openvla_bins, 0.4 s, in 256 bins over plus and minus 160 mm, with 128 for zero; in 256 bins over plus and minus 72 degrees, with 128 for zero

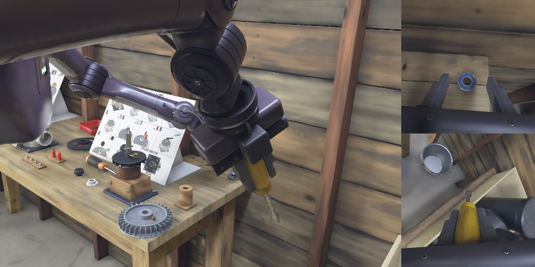R 81 59 525, 35 66 66, 82 -56 13, 26. L 102 93 1254, 43 52 74, 76 23 -61, 56. Base. Camera 1373, 3 -94 -33

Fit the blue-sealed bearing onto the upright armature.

128 128 128 128 128 128 0 134 139 139 128 128 128 130 128 128 128
